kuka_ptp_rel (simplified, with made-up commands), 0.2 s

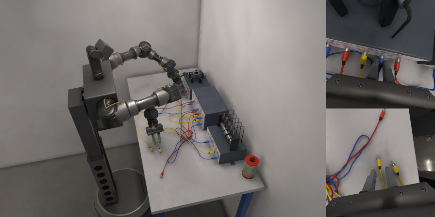R joints 94 -8 -133 125 -74 -5 124, 326 -185 64, 4 -45 -89, -100 -8 -1, 26. L joints 87 33 -120 75 -38 -12 -50, 684 316 51, 45 -3 -89, -5 -100 0, 13. Torso joints 938. Base. Camera 131 -1316 1413, 16 72 -67, 97 -25 -4

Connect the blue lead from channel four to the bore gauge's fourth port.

R: PTP_REL {A1 -0.03, A2 -0.08, A3 -0.01, A4 0.52, A5 -0.07, A6 -0.24, A7 0.64}
L: PTP_REL {A1 0.55, A2 1.34, A3 0.13, A4 3.47, A5 -0.93, A6 -1.60, A7 1.11}
L: GRIP(0.0)
SET_base({forward 0.1, left 0.0, turn_left -0.04})
